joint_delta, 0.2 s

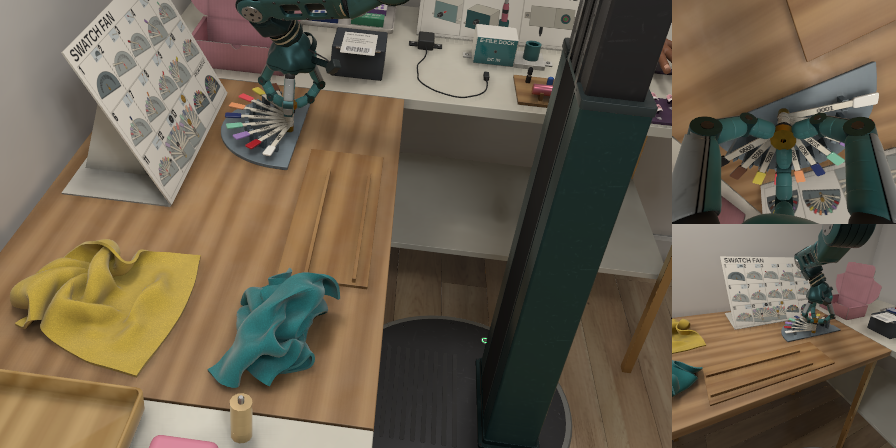R joints 16 20 56 -31 -101 -51, 409 -150 54, 1 -1 -100, 80 59 0, 22, tips 0 -20 135, 16 9 135, -17 10 135. Torso joints 834. Base. Camera 196 1151 766, 6 -80 -60, -99 -13 7

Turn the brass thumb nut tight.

R537557403627436727485t500504498i493496495m508495495 B500500500
